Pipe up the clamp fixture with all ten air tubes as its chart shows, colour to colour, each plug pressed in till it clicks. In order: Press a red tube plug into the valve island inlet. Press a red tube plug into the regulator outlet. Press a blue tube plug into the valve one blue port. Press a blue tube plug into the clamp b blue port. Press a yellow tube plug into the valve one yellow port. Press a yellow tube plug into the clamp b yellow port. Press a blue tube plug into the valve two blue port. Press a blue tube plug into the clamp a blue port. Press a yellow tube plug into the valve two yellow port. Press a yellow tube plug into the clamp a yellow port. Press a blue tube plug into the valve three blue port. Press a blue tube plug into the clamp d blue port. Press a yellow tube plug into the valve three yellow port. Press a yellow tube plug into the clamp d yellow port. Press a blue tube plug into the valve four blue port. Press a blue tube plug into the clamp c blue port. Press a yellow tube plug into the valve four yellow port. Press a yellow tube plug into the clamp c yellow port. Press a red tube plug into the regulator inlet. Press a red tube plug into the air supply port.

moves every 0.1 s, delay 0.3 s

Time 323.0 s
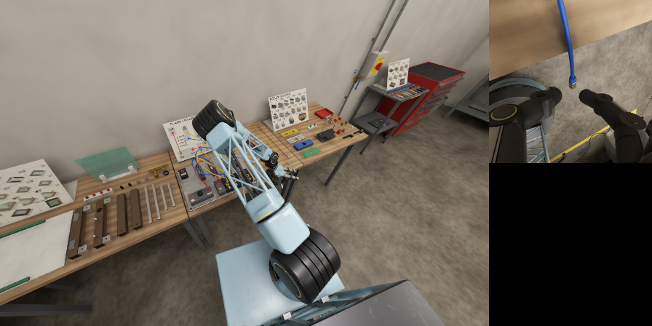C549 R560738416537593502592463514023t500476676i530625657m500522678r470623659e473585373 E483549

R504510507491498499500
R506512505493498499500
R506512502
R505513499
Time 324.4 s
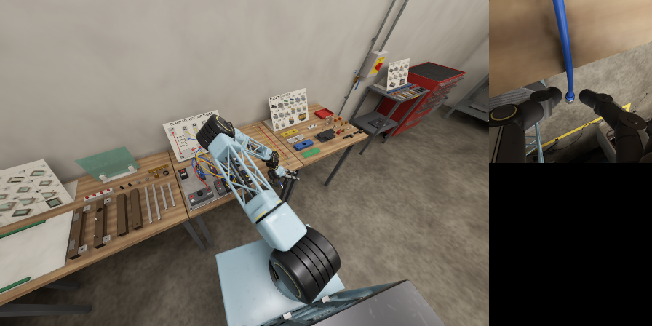C549 R564747419538592490591465523023t500476676i530625657m500522678r470623659e471602378 E483549

Rt500505500m500496500r500502498
Rt500505500m500496500
Rt500505500m500496500
Rt500505500m500496500
Rt500504499i500499501m500494498
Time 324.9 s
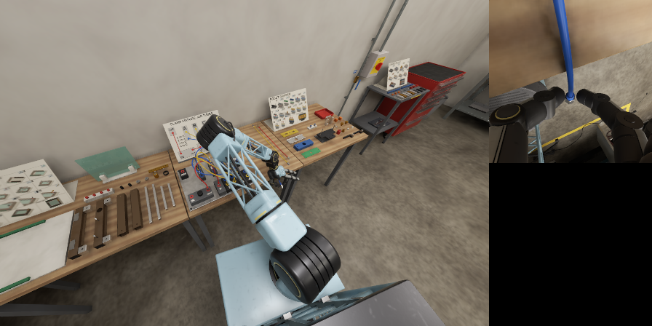C549 R564747419538592490591465523014t500481676i530625657m500518678r470622659e471602378 E483549

Rt500512494i500494505m500480491r500499500
Rt500520490i500493506m500468483r500496503
Rt500522488i500492506m500465480r500493506
Rt500522489i500492506m500464481r500494504
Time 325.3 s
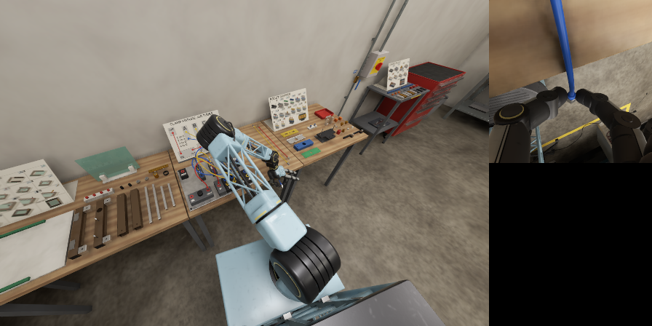C549 R564747419538592490591465523009t500484676i530624657m500516678r470622660e471602378 E483549

Ri500492506r500495503
Ri500492505r500496503
Ri500492505r500492505
R500499500i500492505
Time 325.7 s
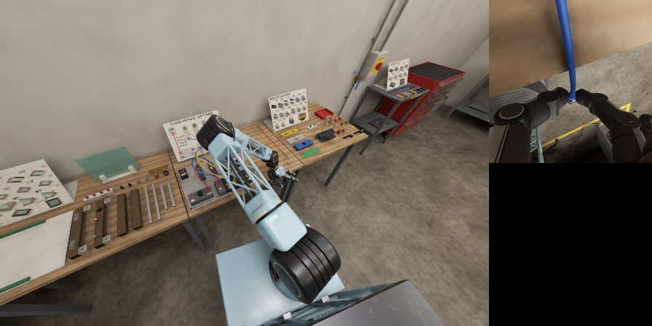C549 R564747419538592490591465523006t500486675i530616664m500515677r470613667e471602378 E483549

R501494499500498501500i500492505r500497502
R502488498500497503500i500492505r500497501
R503478496501495506500
R504468496502493508500e531447500
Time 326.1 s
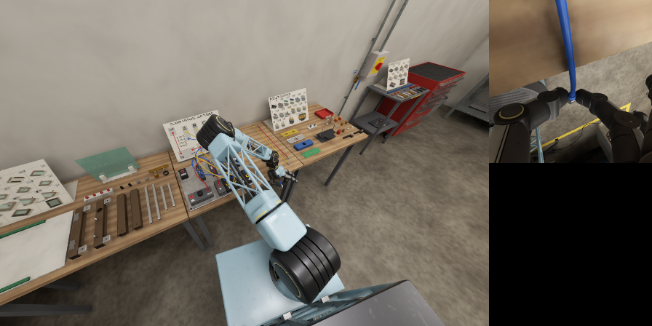C549 R564747419538592490591465523006t500486675i530605671m500515677r470604672e471602378 E483549

R504462495502491510500i500498501r500496502e534443496
R505461494501491510500i500499500r500495503e538443494
R505461494501491510500e543443491
R505459495501490511500e545444487
